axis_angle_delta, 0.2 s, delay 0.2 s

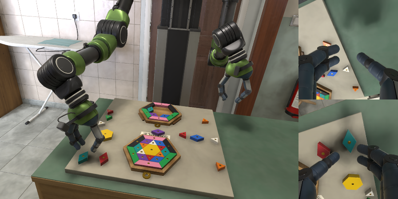R 706 -235 893, -2 -1 -100, -21 -98 1, 31, tips 0 -24 145, 12 24 147, -12 23 147. L 423 233 980, 0 0 -100, 44 90 0, 31, tips 0 24 146, 12 -24 147, -12 -23 147. Base. Camera 1164 6 1307, -89 -11 -45, -15 99 5

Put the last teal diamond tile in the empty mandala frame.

right position: 1.5 -0.7 -0.1; rotation: 0.31 -0.66 0.69 1.5; thumb: 0.0 0.0 0.0; index: 0.0 0.0 0.0; middle: 0.0 0.0 0.0
left position: -0.1 0.0 0.0; rotation: -0.99 0.13 0.03 0.1; middle: 0.0 0.0 0.0
base: 0.0 0.0 0.0
